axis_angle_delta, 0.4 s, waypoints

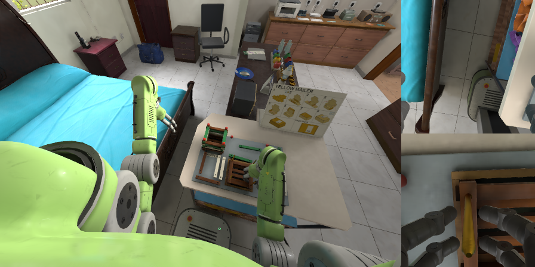R 390 -183 52, 0 0 -100, -1 100 0, 22, tips 19 -18 146, 18 19 146, -18 20 146, -18 -17 146. L 471 347 214, 0 0 -100, 18 -98 0, 126, tips 18 74 147, 18 -74 147, -18 -74 147, -18 74 147. Base. Camera 103 20 778, 56 16 -81, 27 -96 0

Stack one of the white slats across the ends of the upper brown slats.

right position: 1.1 -2.8 2.5; rotation: -0.80 -0.13 0.59 0.1; gripper: 2.6; thumb: 0.0 -0.3 0.1; index: 0.0 0.2 0.0; middle: 0.0 0.2 0.0; ring: 0.0 -0.4 0.1
left position: 0.0 0.0 0.0
